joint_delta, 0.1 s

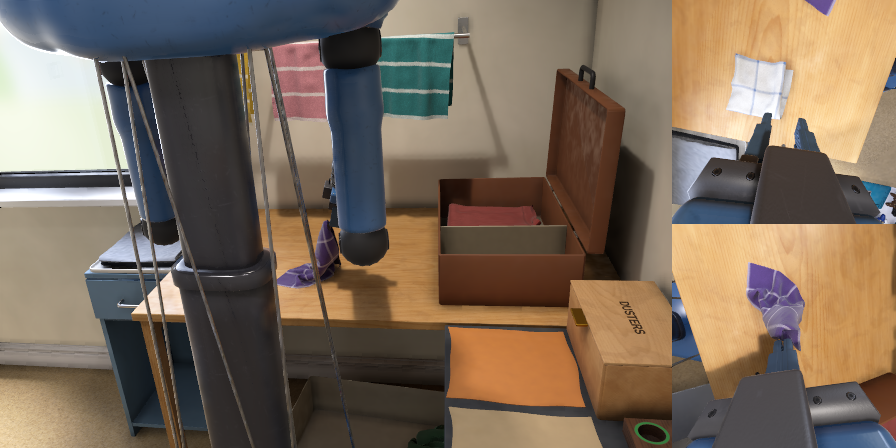R joints -12 -13 128 13 -94 -77, 392 -98 944, 28 28 -92, 96 1 29, 1. L joints 25 2 109 16 -110 -110, 427 312 911, 10 -24 -96, -99 0 -11, 35. Torso joints 749. Base. Camera -981 -388 1516, 90 19 -38, 17 -98 -8

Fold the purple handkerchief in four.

R513481495496500485501 B500500500
